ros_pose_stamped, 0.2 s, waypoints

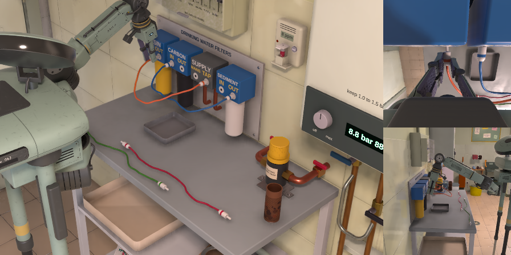R 764 350 214, 27 7 -96, 4 -100 -6, 15. Base. Camera -374 -1306 1190, 53 66 -54, 78 -62 0
pose: {position: {x: 0.7637, y: 0.3496, z: 0.2139}, orientation: {x: -0.990, y: -0.015, z: -0.139, w: 0.033}}
gripper: {position: 0.0145}
base: {forward: 0.0000, left: 0.0000, turn_left: 0.000}

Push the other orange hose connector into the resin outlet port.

pose: {position: {x: 0.7810, y: 0.3500, z: 0.2129}, orientation: {x: -0.988, y: -0.015, z: -0.152, w: 0.036}}
gripper: {position: 0.0000}
base: {forward: -0.0001, left: 0.0000, turn_left: 0.000}
